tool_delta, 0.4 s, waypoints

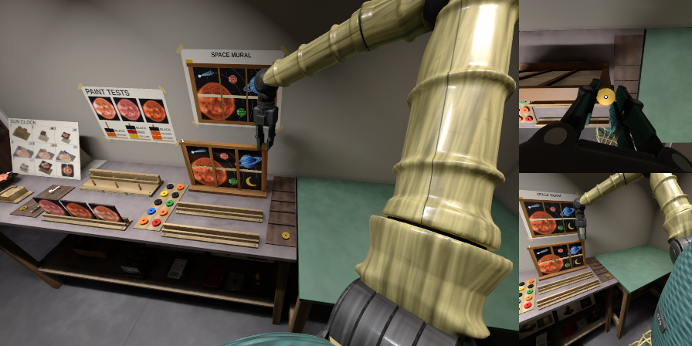R 24 396 731, -1 100 0, 90 1 -43, 27. Base. Head -38 37. Camera 661, 0 60 80, 100 0 0

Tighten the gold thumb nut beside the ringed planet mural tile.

R501502501499501600491 B500500500
